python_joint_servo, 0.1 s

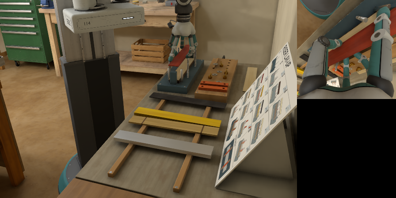R joints -59 30 126 -1 24 16, 273 352 83, 1 0 -100, 72 70 0, 45, tips 0 -32 146, 100 -34 140, 18 24 146, -18 23 146, -100 -32 140. Torso joints 815. Camera 1382 -328 491, -82 37 -44, 43 90 -5
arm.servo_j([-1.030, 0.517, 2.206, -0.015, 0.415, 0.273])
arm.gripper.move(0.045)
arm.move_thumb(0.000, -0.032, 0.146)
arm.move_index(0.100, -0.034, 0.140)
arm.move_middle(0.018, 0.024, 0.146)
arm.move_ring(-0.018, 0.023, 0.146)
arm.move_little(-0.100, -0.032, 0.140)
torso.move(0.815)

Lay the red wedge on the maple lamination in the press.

arm.servo_j([-1.028, 0.527, 2.204, -0.010, 0.405, 0.266])
arm.gripper.move(0.029)
arm.move_thumb(0.000, -0.014, 0.139)
arm.move_index(0.100, -0.033, 0.140)
arm.move_middle(0.022, 0.011, 0.143)
arm.move_ring(-0.019, 0.009, 0.141)
